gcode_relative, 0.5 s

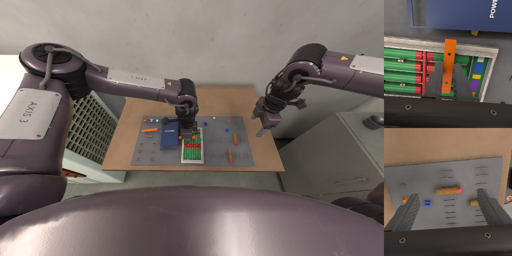R 426 -282 157, 0 0 -100, -100 1 0, 80. L 427 21 56, 0 0 -100, 100 1 0, 13. Base. Head 0 58. Camera 125 -2 624, 53 0 -85, 0 -100 0

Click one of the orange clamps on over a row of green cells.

T1 G91 G1 X0.0 Y0.1 Z0.1
T2 G91 G1 X-1.8 Y-23.7 Z-9.0 A0.3 B0.0 C-1.0 S9.1
